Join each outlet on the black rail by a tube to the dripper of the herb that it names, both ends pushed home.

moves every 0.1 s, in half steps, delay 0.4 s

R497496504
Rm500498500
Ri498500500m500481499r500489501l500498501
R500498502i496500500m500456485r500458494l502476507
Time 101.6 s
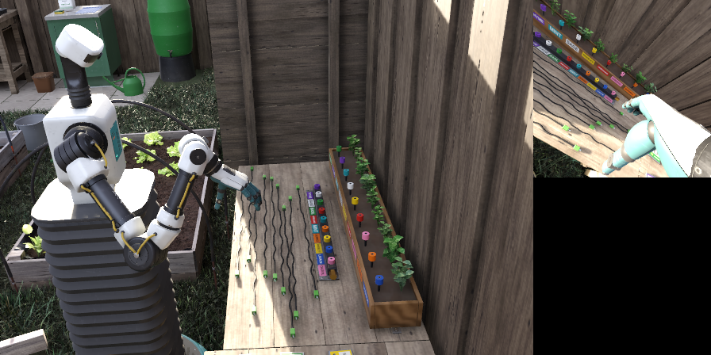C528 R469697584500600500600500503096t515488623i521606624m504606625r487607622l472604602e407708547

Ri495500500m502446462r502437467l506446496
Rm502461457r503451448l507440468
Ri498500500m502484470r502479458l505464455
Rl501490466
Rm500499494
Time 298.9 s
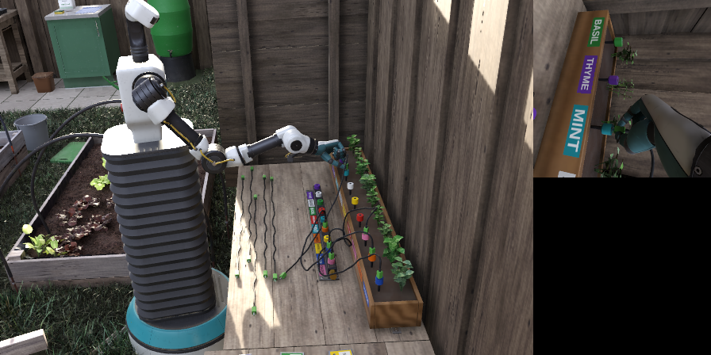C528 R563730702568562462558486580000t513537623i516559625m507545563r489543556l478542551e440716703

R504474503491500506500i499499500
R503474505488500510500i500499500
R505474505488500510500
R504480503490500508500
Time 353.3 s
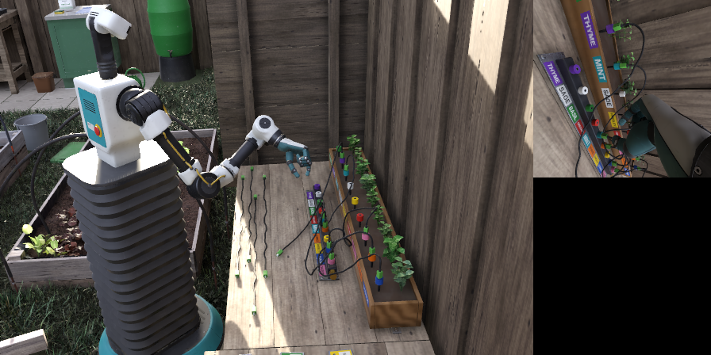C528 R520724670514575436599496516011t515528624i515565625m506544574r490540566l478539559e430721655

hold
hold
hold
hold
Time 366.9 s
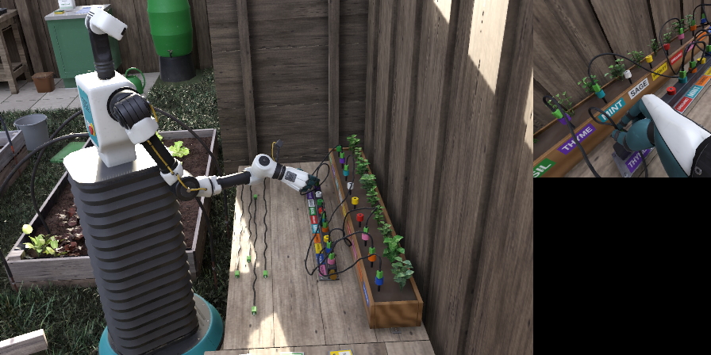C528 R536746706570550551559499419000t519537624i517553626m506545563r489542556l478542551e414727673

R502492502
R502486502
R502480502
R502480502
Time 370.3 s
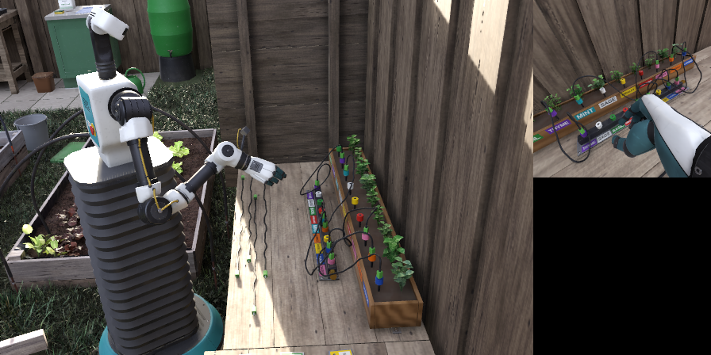C528 R501724677553565554572499430011t515528625i515565625m506544574r490540566l479539559e395725630

B500500507
B499499519
B498498533
B497497545
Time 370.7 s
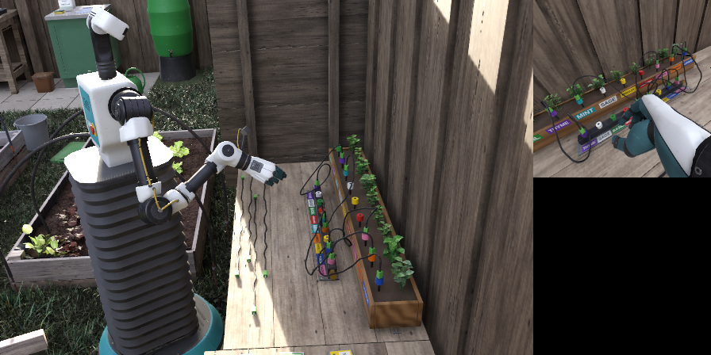C528 R501724677553565554572499430011t515528625i515565625m506544574r490540566l479539559e395725630

B496496555
B496496564
B496496571
B496496576
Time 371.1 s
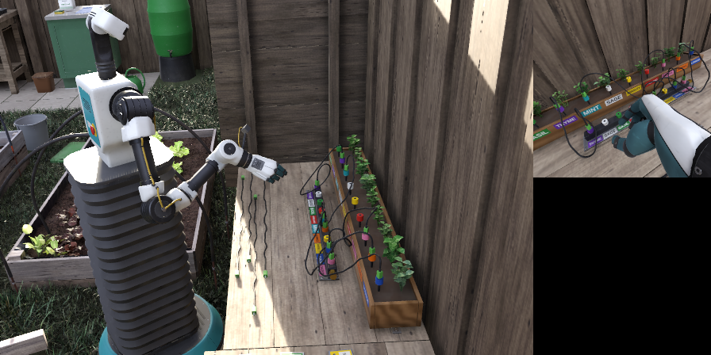C528 R502724687550565557576499435011t515528625i515565625m506544574r490540566l479539559e401725632

R499498504 B495495577
B495495576
R498498500500498500500 B496495572
B496496566
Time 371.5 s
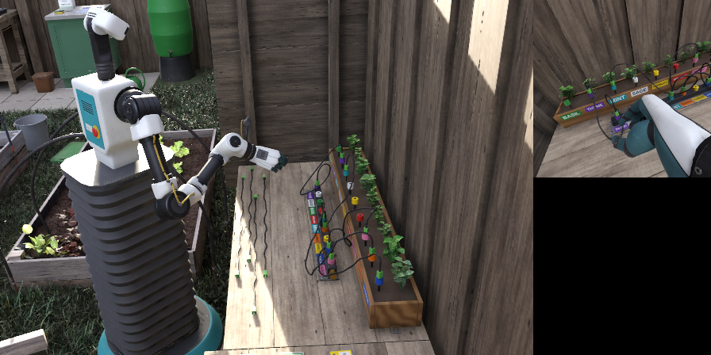C528 R502724712538565566587499451011t515528625i515565625m506544574r490540566l479539559e414725640

B497497558
B497497547
B498498535
B498499522
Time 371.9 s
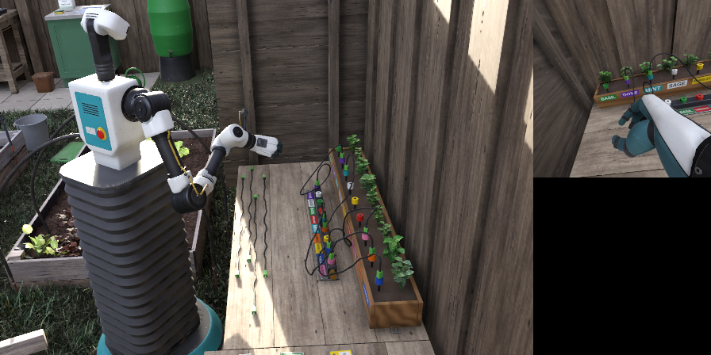C528 R495724740522565572596499472011t515528625i515565625m506544574r490540566l479539559e425725649

hold
hold
hold
hold
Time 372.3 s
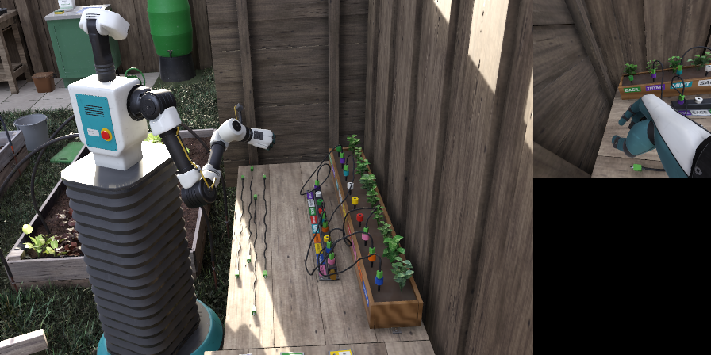C528 R489724756512565575599499485011t515528625i515565625m506544574r490540566l479539559e430725656

R498500500
R497508487498498500500
R495520473494494501500
R492536451489488502500
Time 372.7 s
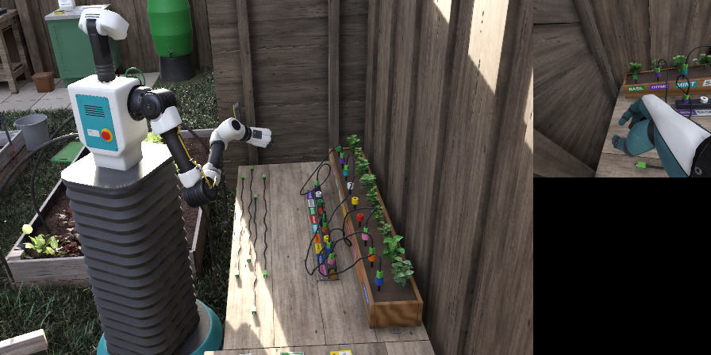C528 R488724757512565575599499485011t515528625i515565625m506544574r490540566l479539559e430725656

R491548435487486501500
R491558427485484501500
R489564432485484503500
R489574453487486503500
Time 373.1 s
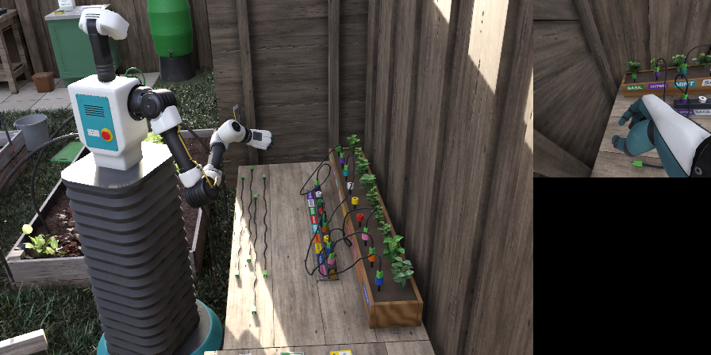C528 R488727753510567573599499488011t515528625i515565625m506544574r490540566l479539559e435719645

R492578478491492502500
R496568499494496501500
R496548509
R498524510
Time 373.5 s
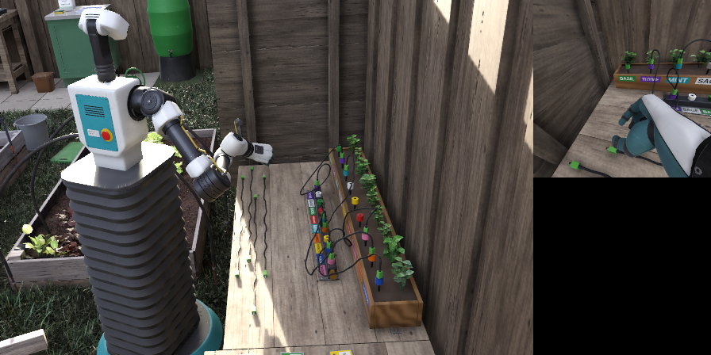C528 R486742737500575566600500500011t515528625i515565625m506544574r490540566l479539559e446698627

R499508506
hold
hold
hold
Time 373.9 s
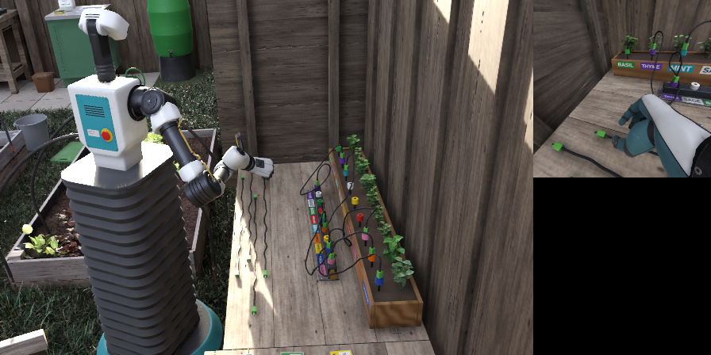C528 R485753737499577564600500502011t515528625i515565625m506544574r490540566l479539559e435710630

hold
R499498504
R499498506
hold
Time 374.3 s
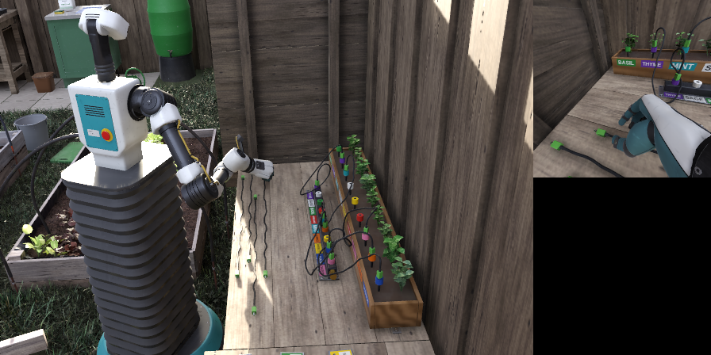C528 R485753737499577564600500502011t515528625i515565625m506544574r490540566l479539559e434710630

R499498504
hold
hold
R498506518
R499514536500502498500
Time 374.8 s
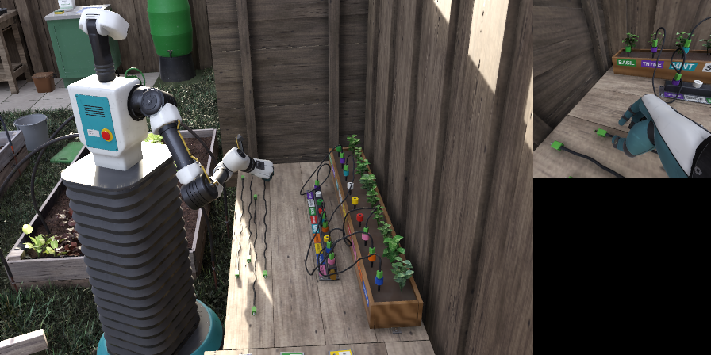C528 R485753738499577564600500502011t515528625i515565625m506544574r490540566l479539559e434711631

R499524553
R498530557500502500500
R499532545
R499528524
R498516508
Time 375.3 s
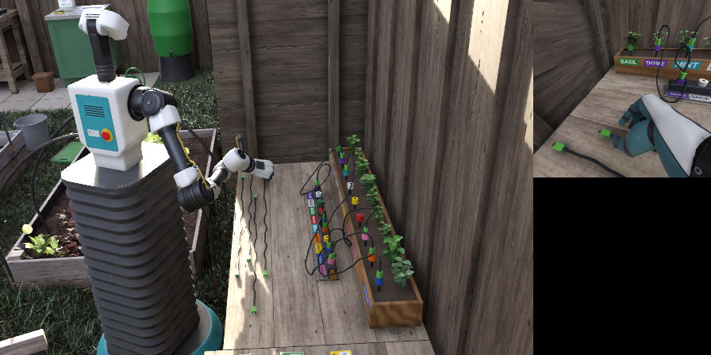C528 R485756743500577564600499501011t515528625i515565625m506544574r490540566l479539559e427719639

hold
hold
hold
hold
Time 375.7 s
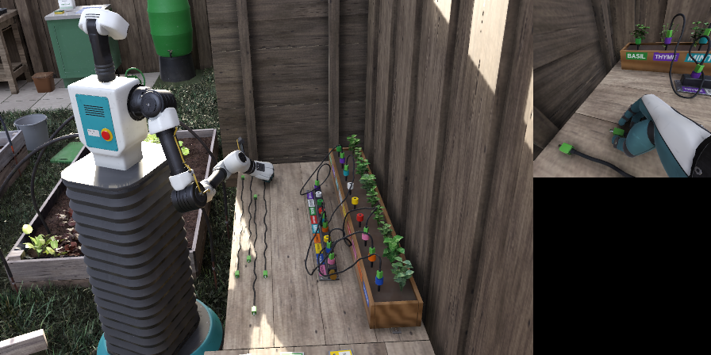C528 R485762749500577564600500501011t515528625i515565625m506544574r490540566l479539559e421725648

R498498500t500506500i500496500
hold
R500498500t500506500i500496500
Rt500505500i501495500
Rt500505500
Rt500505498i500496498
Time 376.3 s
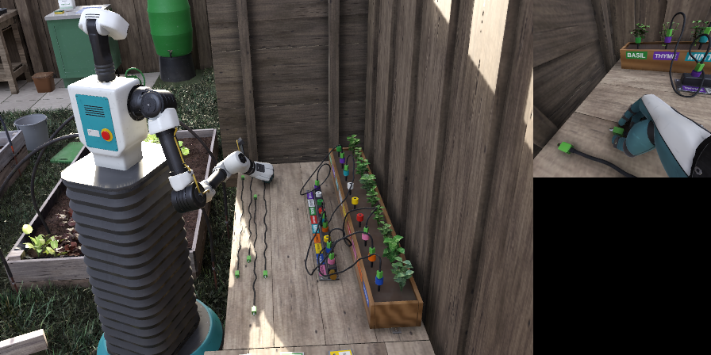C528 R485762749500577564600500501007t515531625i515563625m506544574r490540566l479539559e421725647

Rt501516494i502486494m500500497r500501498l500501498
R498494502t503525489i505476489r500500497l501500497
R498474502t503527488i505474488m500500497r500500497l501500497
R500450502m500500497r500500497l501501498
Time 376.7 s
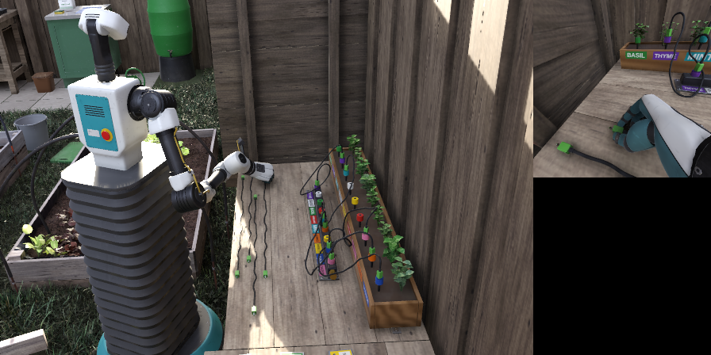C528 R485762749500576564600500501002t515535625i516560626m506544574r490540566l479539559e421725647

R504420503498498500500m500500497r500500497l501500498
R509400504493496496500m500500497r500500497l500500498
R525404507484490490500m500500497l500500498
R541418510474484486500t504526488m500500497r500501497l500500498
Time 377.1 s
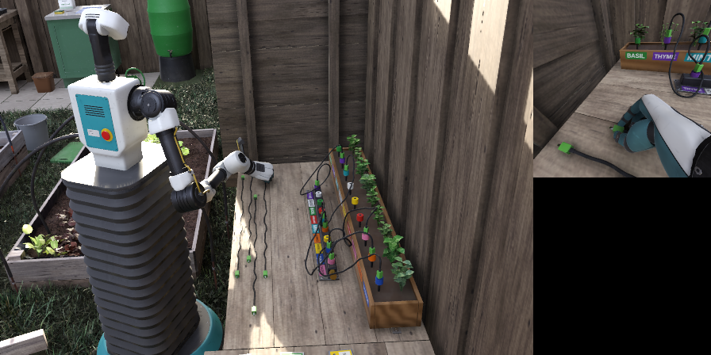C528 R485759749500576564600500501000t515537624i516559625m506544571r490540563l479539556e423724646

R552434513470480486500
R552444513469480483500m500500497r500501498l500501498
R553450511469480483500
R551450512469480483500
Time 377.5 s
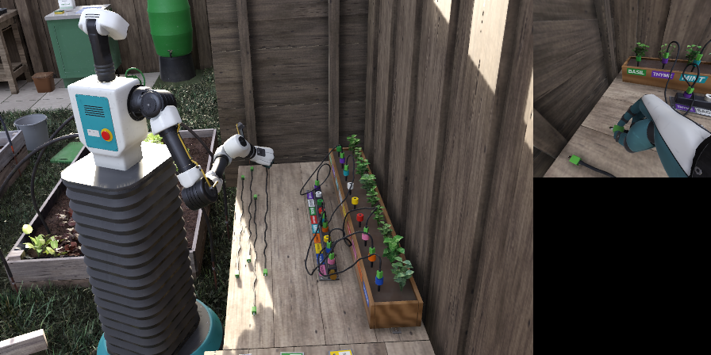C528 R489741749500581559600496505000t515537624i516559625m507544567r490540560l479540554e439716645

R551452512469480483500m500501498r500501499l500501499
R552456513467480483500
R553460511469480483500
R551464511469480483500r499501499
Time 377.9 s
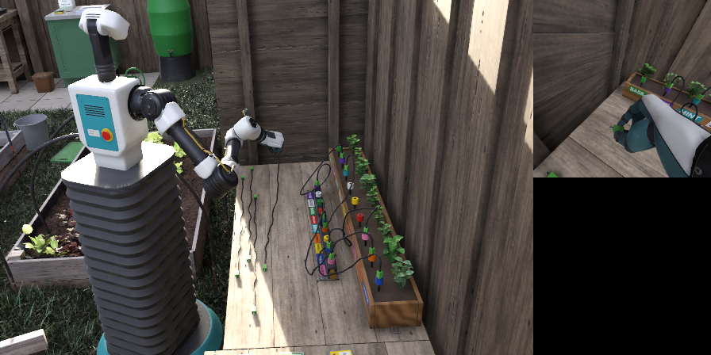C528 R500731751502592540597488522000t515538624i516559625m507544564r490541557l478541552e454709651

R549468510469480483500
R549472512469480483500
R549476512469480483500
R551478511469480481500
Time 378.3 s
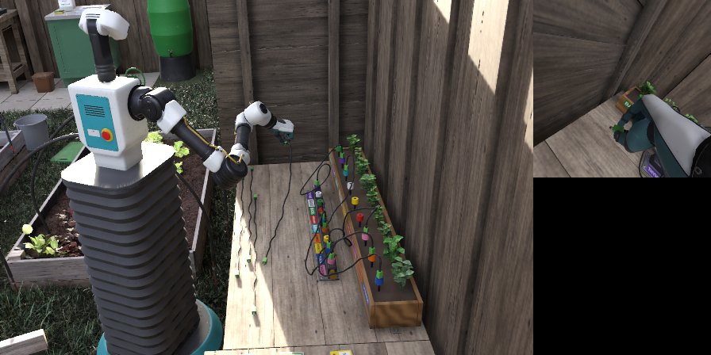C528 R512723752509598520591484538000t515538624i516559625m507545563r490542556l478542551e459708663

R551484509469480481500
R549488508469480481500
R549490510467480483500
R549492510467480483500
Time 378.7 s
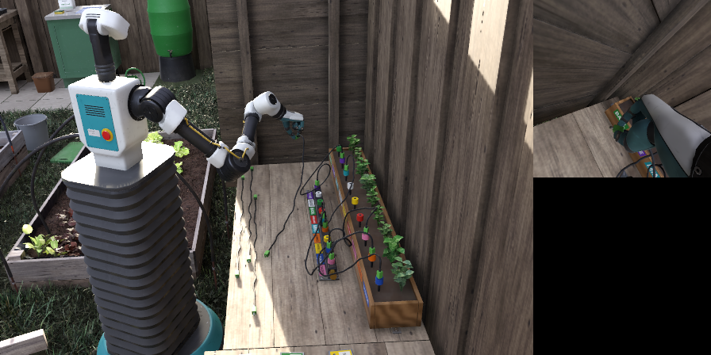C528 R523718754519598500583484554000t515538624i516559625m507545563r489542556l478542551e460709677

R549494510469480483500
R551496509471480482500
R566500506473480484500
R581510504474484486500
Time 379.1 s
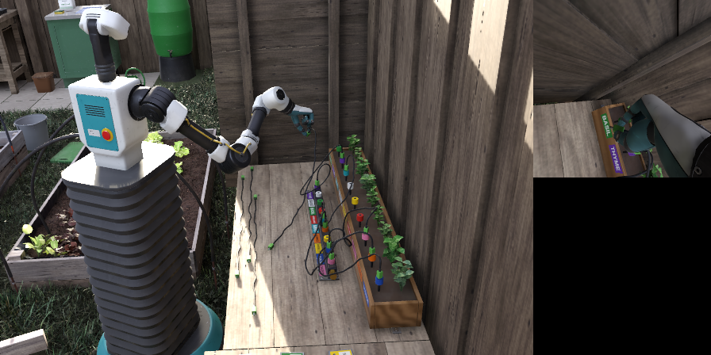C528 R534716755531593482572489568000t515538624i516559625m507545563r489542556l478542551e459707690

R589520502484490490500
R590530500
R568536498
R535540497
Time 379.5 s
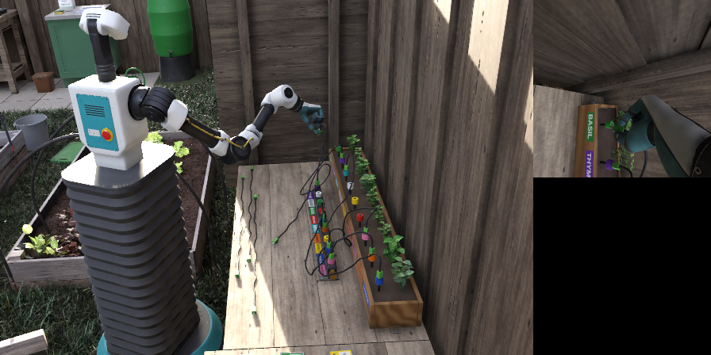C528 R547716756544584469561497579000t515538624i516559625m507545562r489542556l478542551e461703701

R509530498
hold
hold
hold
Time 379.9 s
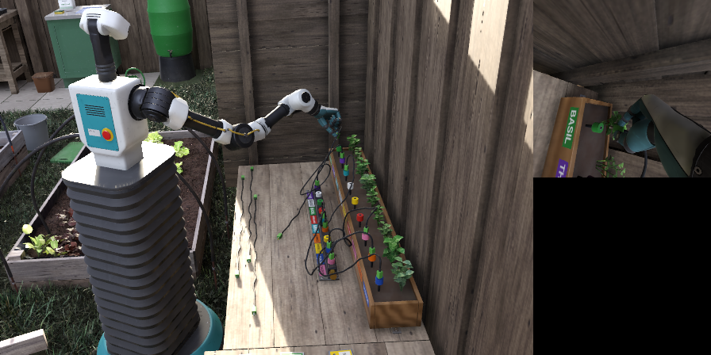C528 R564723757547581465559500581000t515538624i516559625m507545562r489542556l478542551e463695708

hold
hold
hold
R497494495
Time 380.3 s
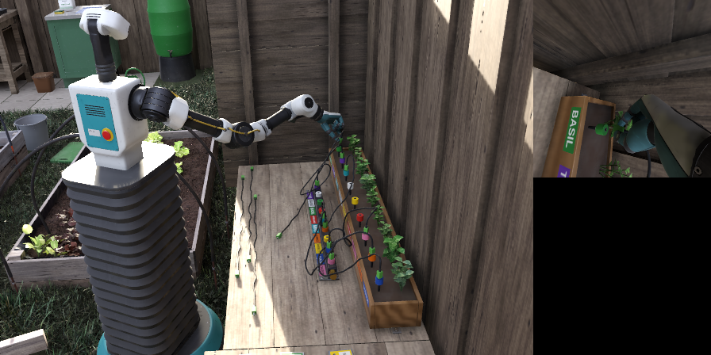C528 R564726757548581466559499581000t515538624i516559625m507545562r489542556l478542551e463695708

hold
R497494495
hold
hold
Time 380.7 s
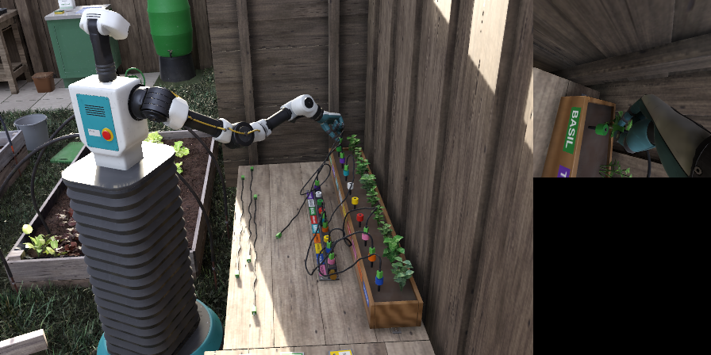C528 R564726757548581466559499581000t515538624i516559625m507545562r489542556l478542551e463696708

hold
hold
hold
hold
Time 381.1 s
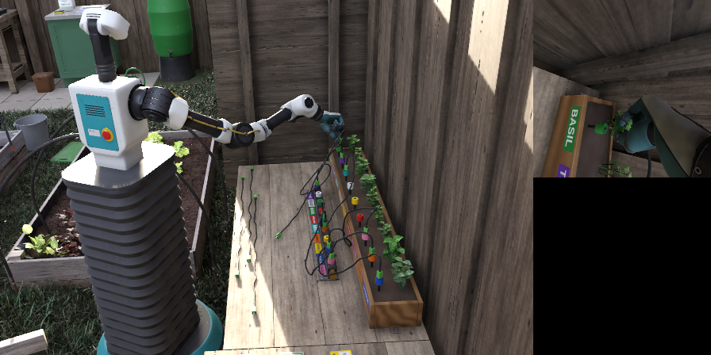C528 R565726756548581466559499581000t515538624i516559625m507545562r489542556l478542551e463696708

hold
hold
hold
hold
